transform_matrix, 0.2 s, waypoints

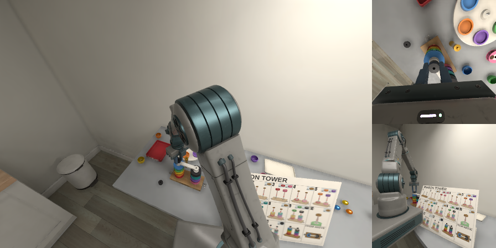R 430 259 163, -1 1 -100, 76 -65 -1, 24. Base. Camera 8 162 781, 75 10 -65, 13 -99 0
matrix: 0.655 0.756 -0.006 0.430 0.756 -0.655 0.005 0.259 0.000 -0.008 -1.000 0.163; gripper: 0.024
base: 0.000 0.000 0.000

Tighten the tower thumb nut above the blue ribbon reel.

matrix: 0.654 0.757 -0.013 0.429 0.757 -0.654 0.000 0.259 -0.008 -0.010 -1.000 0.163; gripper: 0.000
